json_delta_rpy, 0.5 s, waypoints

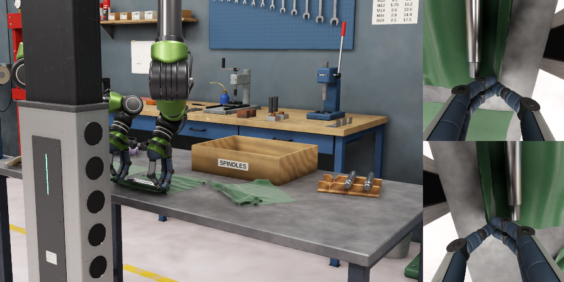R 167 -96 35, 3 0 -100, 100 -3 3, 0, tips 0 -6 145, 12 3 147, -12 4 147. L 173 99 34, 3 -1 -100, -100 2 -3, 0, tips 0 7 146, 12 -4 147, -12 -3 147. Base. Camera -1036 -1194 458, 79 59 -17, 60 -80 0

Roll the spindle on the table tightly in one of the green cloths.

{"right": {"position": {"x": 6.5, "y": 0.0, "z": 7.6}, "rotation": {"roll": -0.1, "pitch": 0.0, "yaw": 0.0}, "thumb": {"thumb_x": 0.0, "thumb_y": 20.8, "thumb_z": -11.4}, "index": {"index_x": 0.0, "index_y": -17.2, "index_z": -9.5}, "middle": {"middle_x": 0.0, "middle_y": -16.5, "middle_z": -8.7}}, "left": {"position": {"x": 6.3, "y": 0.0, "z": 8.3}, "rotation": {"roll": 0.1, "pitch": 0.0, "yaw": 0.0}, "thumb": {"thumb_x": 0.0, "thumb_y": -21.2, "thumb_z": -11.5}, "index": {"index_x": 0.0, "index_y": 17.3, "index_z": -8.4}, "middle": {"middle_x": 0.0, "middle_y": 17.4, "middle_z": -8.6}}, "base": {"forward": 0.2, "left": 0.0, "turn_left": 0.0}}
